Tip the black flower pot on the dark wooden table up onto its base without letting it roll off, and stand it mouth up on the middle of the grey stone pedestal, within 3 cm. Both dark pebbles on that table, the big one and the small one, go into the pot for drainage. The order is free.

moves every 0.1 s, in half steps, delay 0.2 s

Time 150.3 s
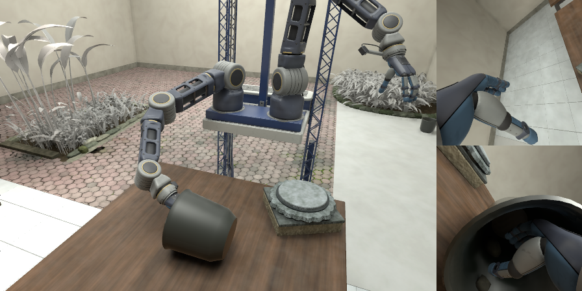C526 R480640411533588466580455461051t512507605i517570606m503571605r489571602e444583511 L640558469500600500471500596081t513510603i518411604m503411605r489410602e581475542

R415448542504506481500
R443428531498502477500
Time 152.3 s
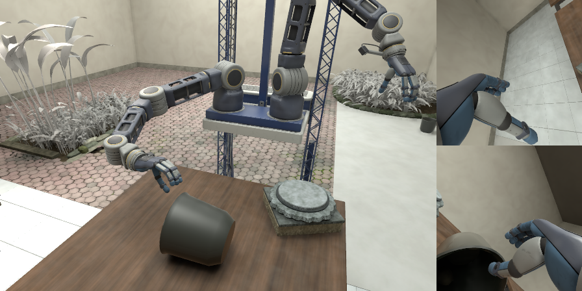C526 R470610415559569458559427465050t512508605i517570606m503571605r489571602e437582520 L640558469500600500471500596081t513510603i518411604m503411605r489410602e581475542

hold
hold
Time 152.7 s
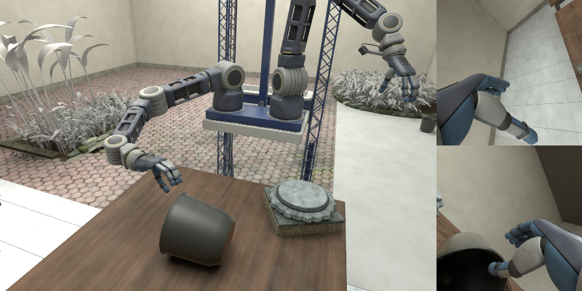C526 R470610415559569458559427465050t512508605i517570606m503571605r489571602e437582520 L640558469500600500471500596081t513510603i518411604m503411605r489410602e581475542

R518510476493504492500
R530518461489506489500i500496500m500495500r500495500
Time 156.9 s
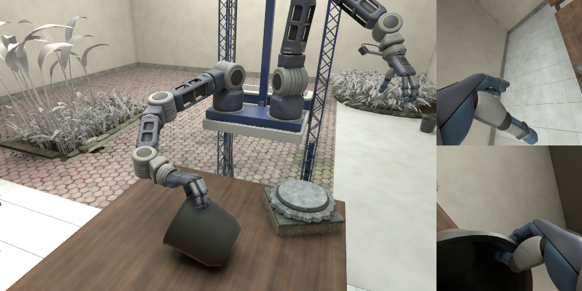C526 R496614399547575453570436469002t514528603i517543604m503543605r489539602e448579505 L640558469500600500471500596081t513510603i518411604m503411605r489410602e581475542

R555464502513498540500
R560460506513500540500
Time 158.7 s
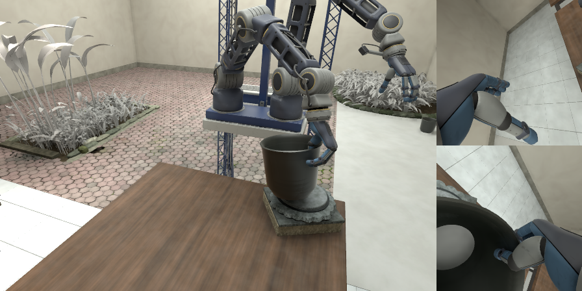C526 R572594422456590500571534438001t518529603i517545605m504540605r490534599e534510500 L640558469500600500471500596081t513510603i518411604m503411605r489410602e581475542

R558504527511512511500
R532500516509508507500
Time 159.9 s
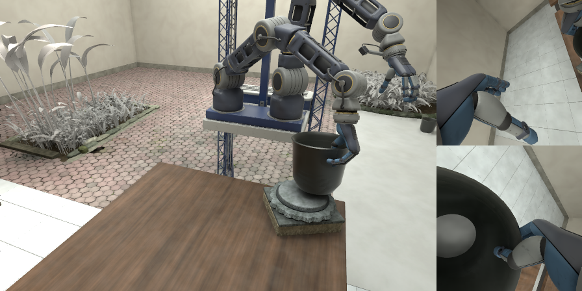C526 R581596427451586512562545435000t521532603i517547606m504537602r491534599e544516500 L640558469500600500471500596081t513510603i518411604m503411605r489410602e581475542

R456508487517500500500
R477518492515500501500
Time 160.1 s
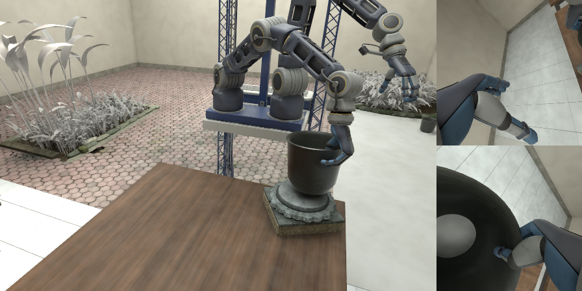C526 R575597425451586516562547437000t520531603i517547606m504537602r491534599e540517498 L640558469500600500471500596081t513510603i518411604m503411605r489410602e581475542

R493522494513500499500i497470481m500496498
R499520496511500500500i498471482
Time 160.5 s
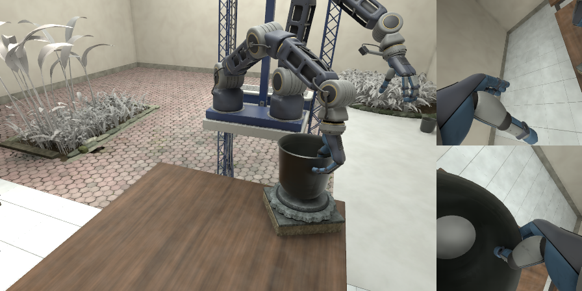C526 R573602423452585520563550440000t520531603i517547606m503537602r491534599e539522494 L640558469500600500471500596081t513510603i518411604m503411605r489410602e581475542

R500506500i498471483m502494497
Ri498472484
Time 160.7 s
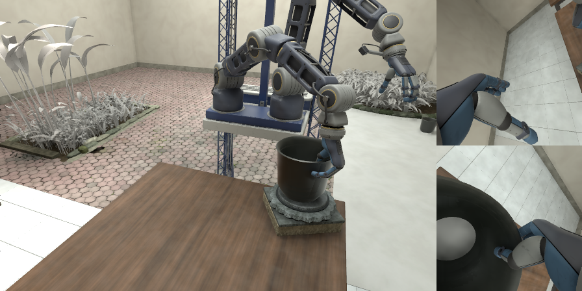C526 R573605423452585521563551441000t520531603i517547606m503537603r491534599e539525492 L640558469500600500471500596081t513510603i518411604m503411605r489410602e581475542

R500498504i498471483m501495497
Rt490532479i498471482
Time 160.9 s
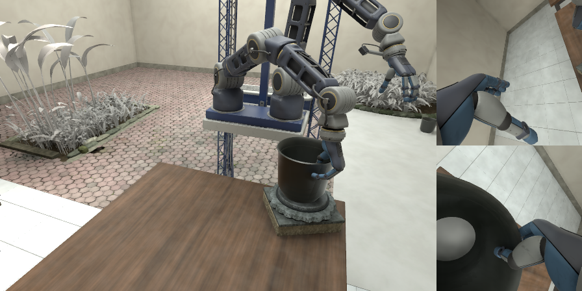C526 R573605423452585522562551441000t520531603i517547606m503537603r491534599e539525492 L640558469500600500471500596081t513510603i518411604m503411605r489410602e581475542

R498502505500500500500t493526486i499477487m501496497
Rt495510497i500492497m498497498
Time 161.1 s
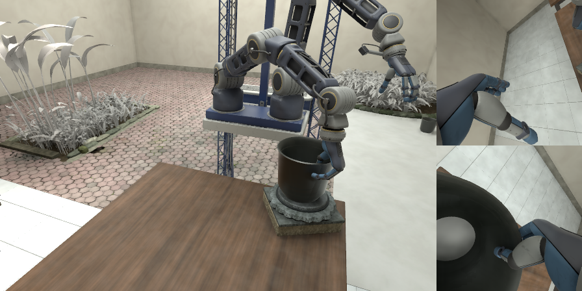C526 R573605423451585522562551441000t521531603i517546606m505538604r491534599e539525492 L640558469500600500471500596081t513510603i518411604m503411605r489410602e581475542

R500498504t499499500i500502500m497500499r500501500
Rt499497500i500504500m498503500r500503500
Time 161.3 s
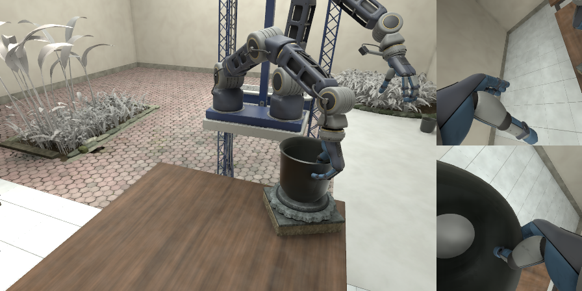C526 R573605423452585520562550440000t521530603i517547605m504537603r491534599e539524493 L640558469500600500471500596081t513510603i518411604m503411605r489410602e581475542

R498496501t498496499i500506500m498506500r500506500
Rt494484501i500518500m498523502r500524503
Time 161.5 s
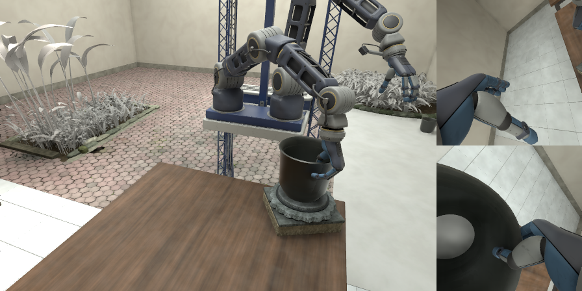C526 R573605423451585521562551440004t522527603i517549605m503539603r491535599e539525493 L640558469500600500471500596081t513510603i518411604m503411605r489410602e581475542

R498492501t491469500i500527499m497533502r499534504
R499484503t491461498i500532500m498538502r499540503
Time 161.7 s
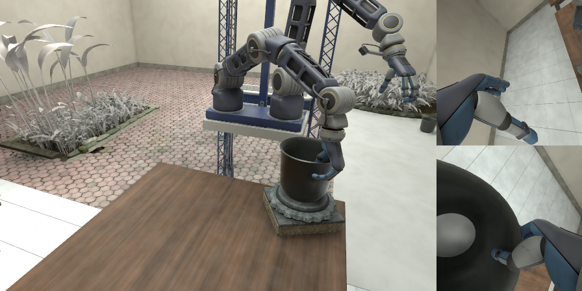C526 R573605423451585521562551441014t520523603i517555606m502545603r491542600e539525492 L640558469500600500471500596081t513510603i518411604m503411605r489410602e581475542

R501470502t495474498i500525499m500525502r500528501
R499446503t499489499i501513498m501518500r500516499
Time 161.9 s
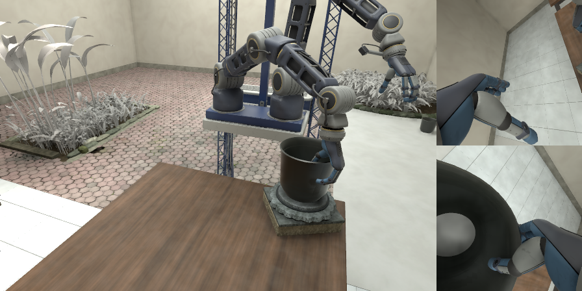C526 R573604423451585522562551441062t514499605i517576606m500571606r490568604e539524493 L640558469500600500471500596081t513510603i518411604m503411605r489410602e581475542

R498428507t500499500m502509499r500510498
R493416520m502506499r500508499
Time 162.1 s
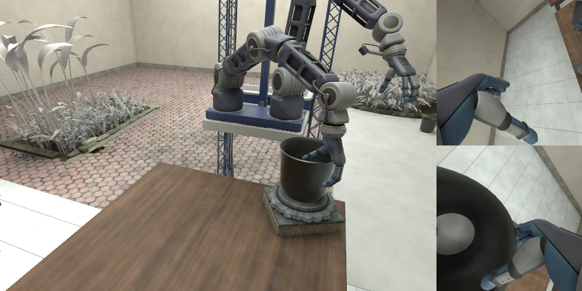C526 R573597423452585522562551441081t513488603i517588604m501586606r490583603e539523493 L640558469500600500471500596081t513510603i518411604m503411605r489410602e581475542

R487416533e477444528
R483422543t500501500m501501500
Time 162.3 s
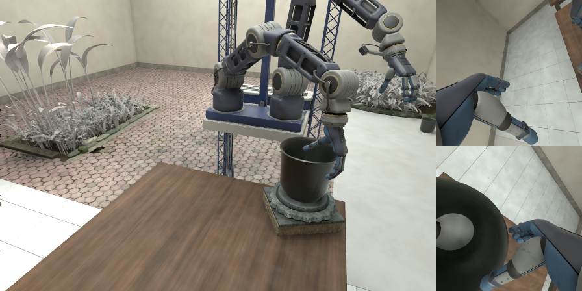C526 R572588425452585522563551441081t513489603i518589604m502589605r490589602e538518496 L640558469500600500471500596081t513510603i518411604m503411605r489410602e581475542

R480432547
R484448541
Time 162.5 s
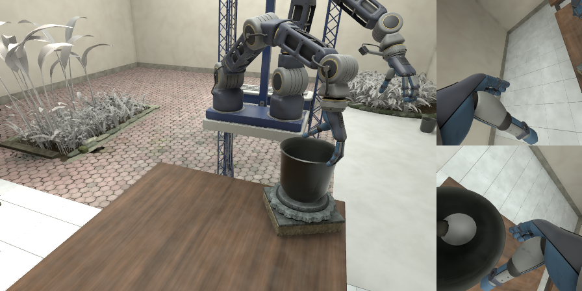C526 R570580430452585521563551441081t513489603i518589604m503590605r490590602e534511500 L640558469500600500471500596081t513510603i518411604m503411605r489410602e581475542

R487466528
R495482515
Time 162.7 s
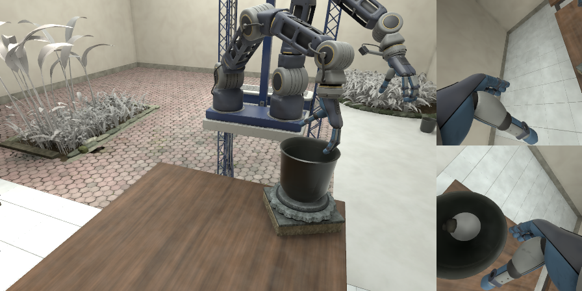C526 R569576433452585521563551441081t513490603i518589604m503590605r490590602e532506504 L640558469500600500471500596081t513510603i518411604m503411605r489410602e581475542

hold
hold
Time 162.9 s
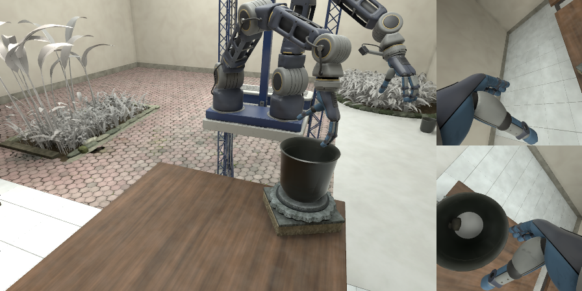C526 R568574434452585522562551441081t513489603i518589604m503590605r490590602e531504505 L640558469500600500471500596081t513510603i518411604m503411605r489410602e581475542

hold
hold
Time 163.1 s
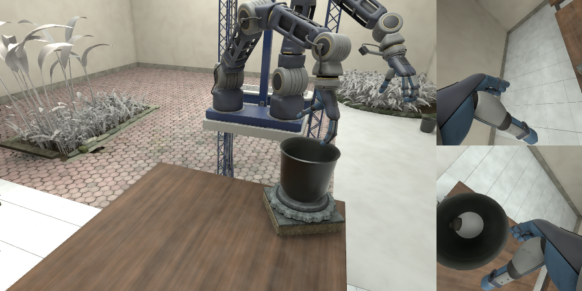C526 R568574434452585522562551441081t513489603i518589604m503590605r490590602e532504505 L640558469500600500471500596081t513510603i518411604m503411605r489410602e581475542

hold
hold
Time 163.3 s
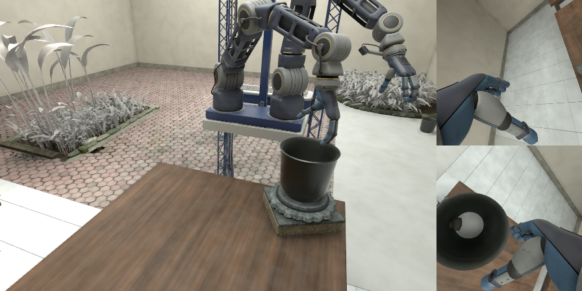C526 R568574434452585522562551441081t513489603i518589604m503590605r490590602e532504505 L640558469500600500471500596081t513510603i518411604m503411605r489410602e581475542

R499498503
hold
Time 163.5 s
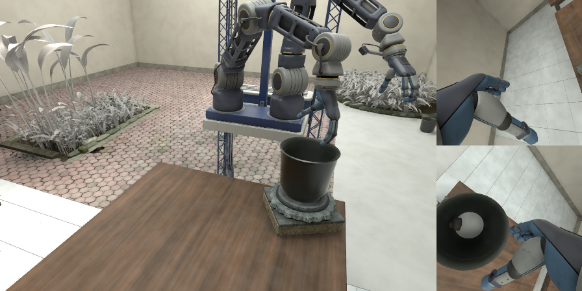C526 R568574434452585522562551441081t513489603i518589604m503590605r490590602e532504505 L640558469500600500471500596081t513510603i518411604m503411605r489410602e581475542

hold
hold
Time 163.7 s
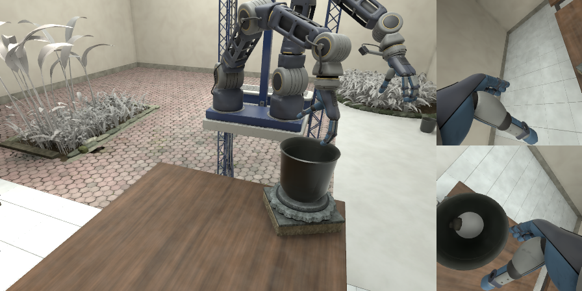C526 R568574435452585522562551441081t513489603i518589604m503590605r490590602e532504505 L640558469500600500471500596081t513510603i518411604m503411605r489410602e581475542

done
